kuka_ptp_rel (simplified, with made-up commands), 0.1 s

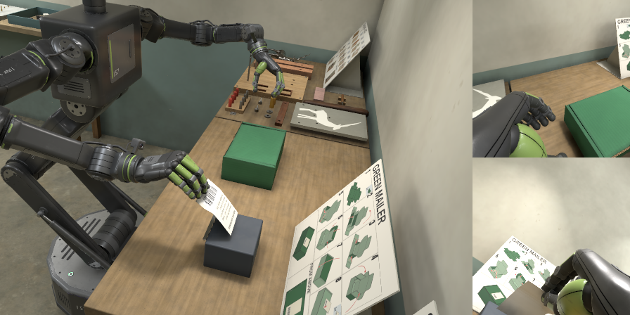R joints 47 96 -77 121 -58 -43 142, 491 -417 996, 85 0 -53, 53 -1 85, 0, tips 15 41 124, 21 51 126, 5 52 125, -12 46 120, -28 49 109. L joints 61 58 -50 103 84 -58 43, 528 189 992, -7 -57 -82, -99 11 1, 49, tips 15 -15 124, 21 -79 125, 4 -79 125, -12 -80 122, -27 -82 109. Torso joints 382. Base. Camera 666 -1060 1507, -14 83 -54, 97 23 10

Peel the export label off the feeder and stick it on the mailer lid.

R: PTP_REL {A1 0.06, A2 -0.94, A3 0.52, A4 1.08, A5 1.73, A6 -0.21, A7 -2.51}
R: SET_thumb({thumb_x -0.9, thumb_y -0.5, thumb_z 0.5})
L: GRIP(46.6)
L: SET_thumb({thumb_x -0.1, thumb_y -2.3, thumb_z -0.1})
L: SET_index({index_x 0.0, index_y 2.4, index_z -0.1})
L: SET_middle({middle_x 0.0, middle_y 2.5, middle_z 0.5})
L: SET_ring({ring_x 0.0, ring_y 2.9, ring_z 0.0})
L: SET_little({little_x 0.0, little_y 2.4, little_z 0.0})
